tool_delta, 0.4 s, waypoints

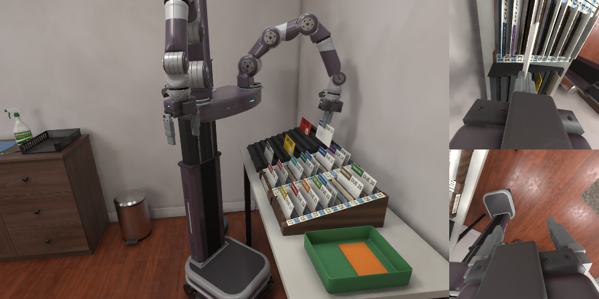R -145 277 834, 0 100 0, -64 0 -77, 94. L 466 402 1268, -18 98 -1, -98 -18 -6, 2. Base. Camera 671, -2 37 93, 100 5 0

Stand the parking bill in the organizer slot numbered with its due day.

R500501500500500500500 L571528554500501500498
